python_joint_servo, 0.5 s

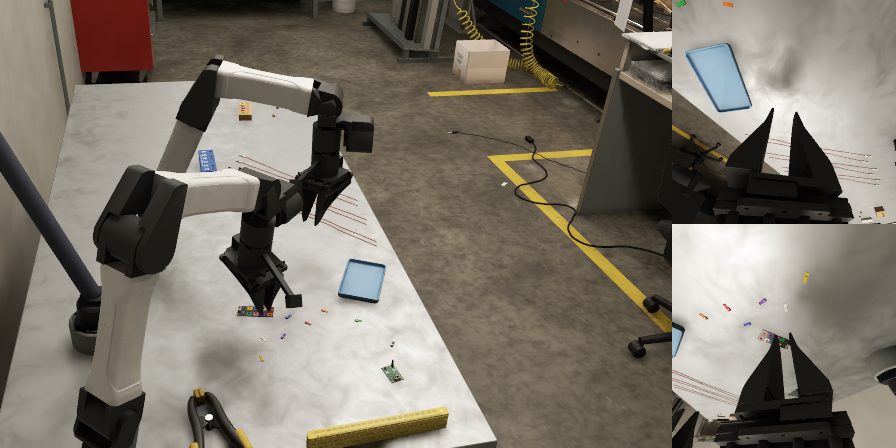R joints 50 18 93 63 78 -75, 301 -24 76, -9 21 -97, -81 -58 -5, 14. L joints 9 24 74 82 89 60, 404 201 126, -1 -2 -100, -77 63 -1, 26. Camera 275 -1005 865, 13 84 -53, 99 -12 5
right.servo_j([0.873, 0.315, 1.620, 1.105, 1.367, -1.314])
right.gripper.move(0.014)
left.servo_j([0.162, 0.424, 1.294, 1.432, 1.545, 1.045])
left.gripper.move(0.026)

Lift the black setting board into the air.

right.servo_j([0.873, 0.315, 1.620, 1.106, 1.367, -1.314])
left.servo_j([0.248, 0.670, 1.159, 1.293, 1.572, 1.499])
